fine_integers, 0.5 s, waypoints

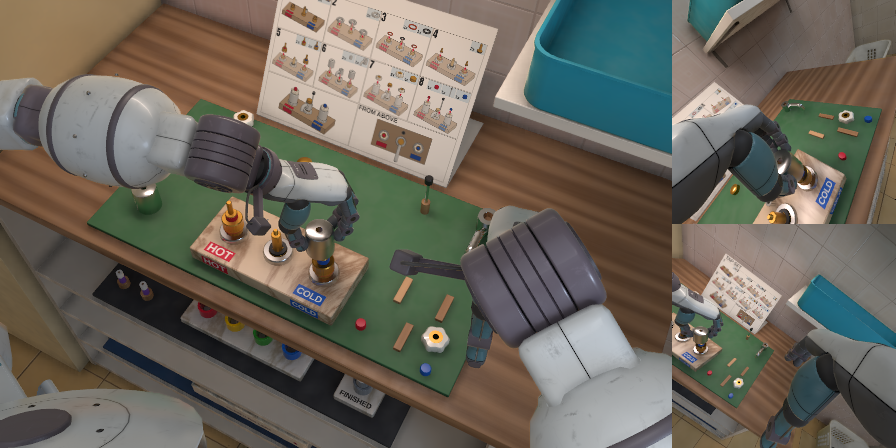R 626 -79 365, 0 0 -100, 90 44 0, 119, tips 21 -14 152, 30 130 154, 6 130 155. L 629 236 154, 1 -1 -100, -98 22 -2, 37, tips 21 -27 153, 34 -85 154, 8 -85 154. Base. Camera 237 -276 1043, 38 46 -80, 76 -65 -1
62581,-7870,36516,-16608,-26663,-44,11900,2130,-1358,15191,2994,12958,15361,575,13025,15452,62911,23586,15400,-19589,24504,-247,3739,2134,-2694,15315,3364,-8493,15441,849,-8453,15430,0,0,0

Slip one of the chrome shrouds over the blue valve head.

62717,-7908,36463,-16605,-26654,-27,11900,2124,-1353,15192,2996,12955,15362,572,13023,15453,63044,23583,13730,-19493,24589,-97,2271,2255,-4378,15009,3259,-7638,15255,820,-7605,15148,10,-8,-1
